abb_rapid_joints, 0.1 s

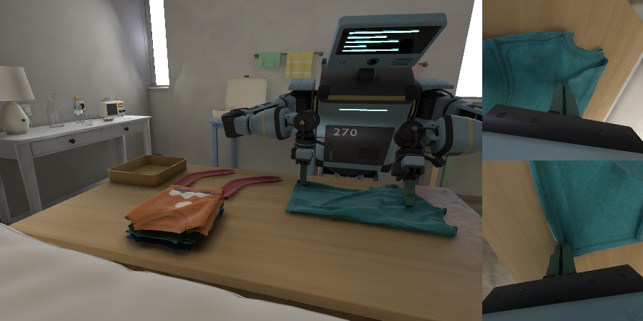R joints 105 47 -75 125 80 -98 -14, 422 -191 28, -1 -1 -100, 100 -2 -1, 3. L joints 111 35 -89 123 45 -89 -4, 520 115 29, 54 0 -84, 84 -2 54, 3. Torso joints 299. Base. Camera 1346 -122 354, -92 -29 -27, -31 95 0
T_ROB_R: MoveAbsJ [105.0,47.5,-75.4,125.1,80.1,-97.9,-13.7], vmax, fine, tool0;
T_ROB_R: g_MoveTo 2.9;
T_ROB_L: MoveAbsJ [110.7,35.2,-88.8,122.7,44.6,-89.1,-3.6], vmax, fine, tool0;
T_ROB_L: g_MoveTo 2.8;
Set_torso [299.0];
Set_base [0.0,0.0,0.0];

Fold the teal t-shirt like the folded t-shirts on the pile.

T_ROB_R: MoveAbsJ [104.9,47.5,-75.6,125.0,79.9,-97.8,-13.8], vmax, fine, tool0;
T_ROB_R: g_MoveTo 4.5;
T_ROB_L: MoveAbsJ [111.4,36.2,-89.7,123.3,44.9,-88.4,-3.3], vmax, fine, tool0;
T_ROB_L: g_MoveTo 4.5;
Set_torso [300.4];
Set_base [0.2,0.0,0.0];
